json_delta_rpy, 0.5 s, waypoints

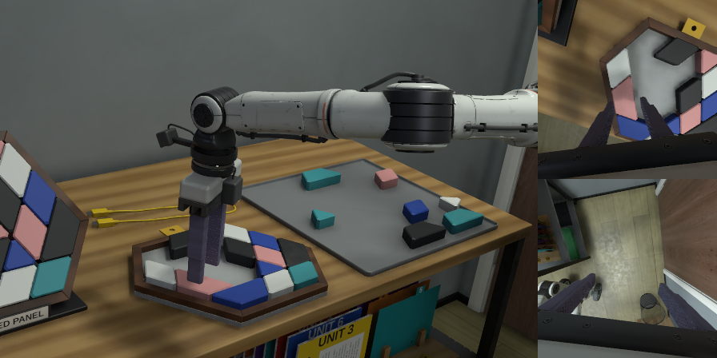R 483 -473 226, 0 0 -100, 0 -100 0, 128. L 207 717 61, 0 0 -100, 74 -67 0, 53. Base. Camera -821 1101 692, 83 -39 -39, -37 -92 11

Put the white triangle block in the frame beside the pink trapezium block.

{"right": {"position": {"x": 0.0, "y": -0.2, "z": -0.6}}, "left": {"position": {"x": 61.7, "y": -179.5, "z": 14.4}, "rotation": {"roll": 0.1, "pitch": 0.2, "yaw": -9.7}}, "base": {"forward": -0.2, "left": 0.0, "turn_left": 0.0}}
